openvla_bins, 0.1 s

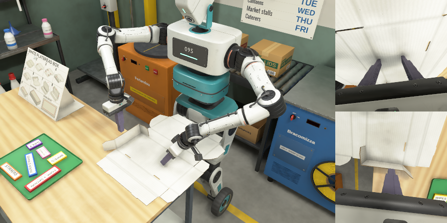R -221 82 1361, 2 81 59, -69 44 -58, 0. L 7 210 1307, -36 49 79, -67 45 -59, 66. Base. Camera 1784, -2 -80 -59

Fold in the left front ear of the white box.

117 135 132 128 128 128 0 128 128 128 128 128 128 132 128 128 128
